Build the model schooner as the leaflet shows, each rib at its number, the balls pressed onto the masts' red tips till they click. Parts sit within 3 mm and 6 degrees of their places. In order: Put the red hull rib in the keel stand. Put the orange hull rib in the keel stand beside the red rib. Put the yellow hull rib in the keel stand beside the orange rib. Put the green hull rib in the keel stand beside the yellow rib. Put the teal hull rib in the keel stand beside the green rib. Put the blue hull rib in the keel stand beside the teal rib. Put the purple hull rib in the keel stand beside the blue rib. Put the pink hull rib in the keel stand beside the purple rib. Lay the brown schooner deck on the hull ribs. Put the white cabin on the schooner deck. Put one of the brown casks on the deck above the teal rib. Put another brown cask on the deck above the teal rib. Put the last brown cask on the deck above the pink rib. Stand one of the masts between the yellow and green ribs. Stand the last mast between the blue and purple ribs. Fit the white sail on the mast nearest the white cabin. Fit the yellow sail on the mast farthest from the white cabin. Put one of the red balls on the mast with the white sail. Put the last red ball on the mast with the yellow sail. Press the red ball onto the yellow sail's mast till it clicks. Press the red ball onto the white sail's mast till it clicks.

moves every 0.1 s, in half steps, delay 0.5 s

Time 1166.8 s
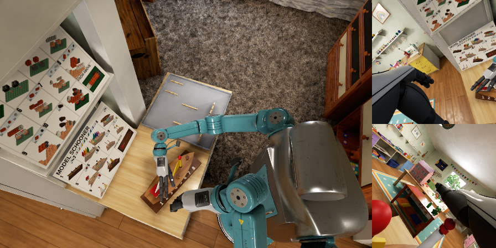C562 R477768316503588453505453412028t556604574i526640601m504653602e536748382 L508674278500600500600500508096t515512623i521394624m504394625e547667221

R502526501
R500522500
R500516500
R500516500i500499500
R500524500i500503496
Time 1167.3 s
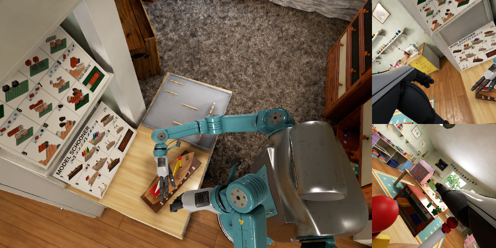C562 R477770316503588453505453412028t556604574i526640601m504653602e537749382 L508674278500600500600500508096t515512623i521394624m504394625e547667221

R500532500
R502540501
R502540501t499500500
Ri500499500
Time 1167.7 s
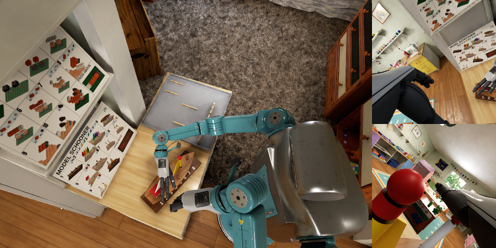C562 R477775316503588453505453412029t556604574i527641600m504653602e538750382 L508674278500600500600500508096t515512623i521394624m504394625e547667221

Ri500503496
hold
Rt499501501
R503540502
